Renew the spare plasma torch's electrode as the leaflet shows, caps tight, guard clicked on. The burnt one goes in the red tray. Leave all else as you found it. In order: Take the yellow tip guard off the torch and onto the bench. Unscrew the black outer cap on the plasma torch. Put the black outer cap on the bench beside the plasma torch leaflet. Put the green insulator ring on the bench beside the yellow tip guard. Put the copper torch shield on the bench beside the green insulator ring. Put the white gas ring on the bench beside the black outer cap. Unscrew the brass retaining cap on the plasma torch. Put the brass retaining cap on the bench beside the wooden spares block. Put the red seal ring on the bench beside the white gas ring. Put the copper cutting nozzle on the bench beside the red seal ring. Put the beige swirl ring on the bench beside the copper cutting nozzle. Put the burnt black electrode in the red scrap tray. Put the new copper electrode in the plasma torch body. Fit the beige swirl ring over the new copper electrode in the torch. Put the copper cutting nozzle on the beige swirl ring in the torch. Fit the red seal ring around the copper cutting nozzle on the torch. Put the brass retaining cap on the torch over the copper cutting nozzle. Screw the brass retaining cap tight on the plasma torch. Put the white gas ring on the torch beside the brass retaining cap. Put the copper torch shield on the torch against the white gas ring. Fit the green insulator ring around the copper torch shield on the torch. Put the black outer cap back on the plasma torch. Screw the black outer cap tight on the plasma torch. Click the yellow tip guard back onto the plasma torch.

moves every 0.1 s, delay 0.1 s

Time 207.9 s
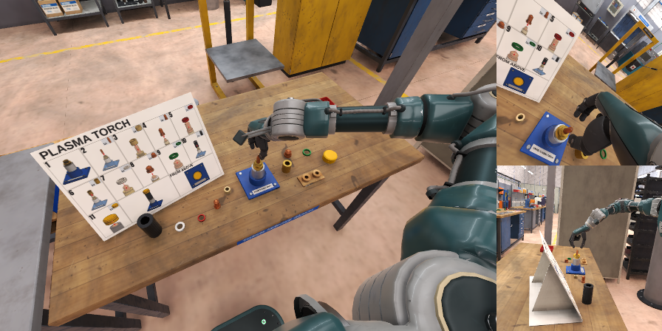C553 R506620357500600501460499592032t514523625i524570625m506570625r490540566l479539560e594554312 E476553

R461501483e472500523
R463521484e468507523
R472538487e474514518
R480547490e478521513
R485551491e480524510
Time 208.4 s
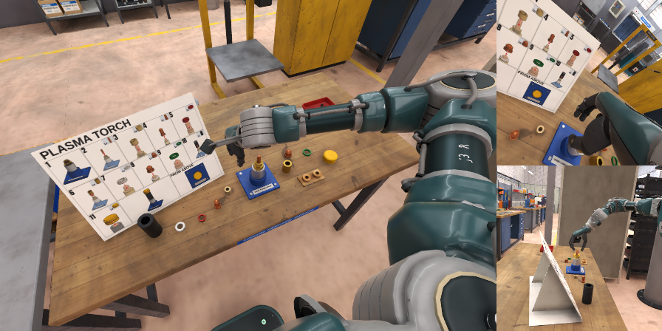C553 R490627349500600500460500592032t514523625i524570625m506570625r490540566l479539560e580559322 E476553

R485549492
R486545492
R487537493
R490528495500499501500
R494519497
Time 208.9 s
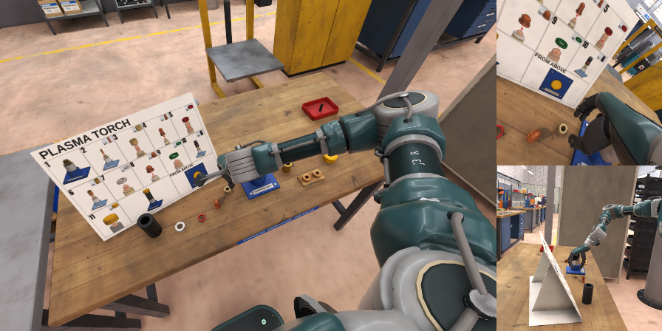C553 R483650346500600500460500592032t514523625i524570625m506570625r490540566l479539560e570571325 E476553

R498511498
hold
R499500499
hold
hold
R500507499e497500501
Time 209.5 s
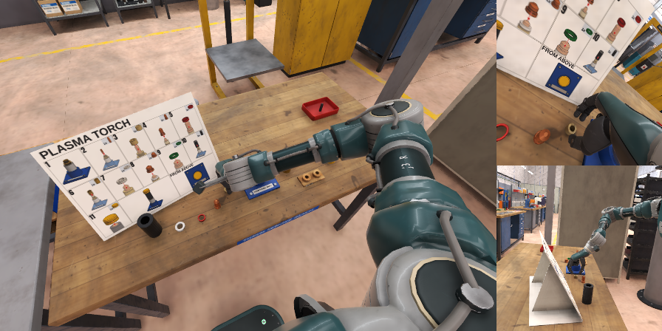C553 R482654346499600500459500591032t514523625i524570625m506570625r490540566l479539560e569573325 E476553

R501514499
R501514499
R500509499
R499504499
hold
